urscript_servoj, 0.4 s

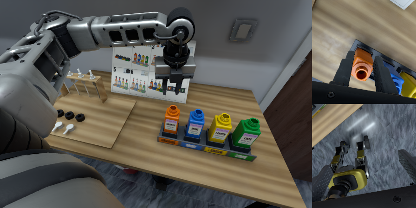R joints 148 47 -101 101 136 -113 60, 310 -211 444, 0 0 -100, 0 -100 0, 110. L joints 97 53 -88 111 -94 97 -83, 441 238 189, 14 12 -98, 64 -77 0, 32. Torso joints 480. Base. Head 37 42. Camera 107 50 470, 59 45 -67, 60 -80 0
servoj([2.5859, 0.8271, -1.7600, 1.7612, 2.3774, -1.9776, 1.0418]) # right
rq_move(0) # right
servoj([1.6872, 0.9193, -1.5425, 1.9327, -1.6453, 1.6861, -1.4438]) # left
rq_move(181) # left
set_torso([0.480])
set_base([0.000, 0.000, 0.0000])
set_head([0.6455, 0.7346])

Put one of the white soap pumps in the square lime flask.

servoj([1.6888, 1.2117, -1.5212, 2.0014, -1.6927, 1.6853, -1.6597]) # left
set_base([0.000, 0.000, -0.0001])
set_head([0.6430, 0.7327])
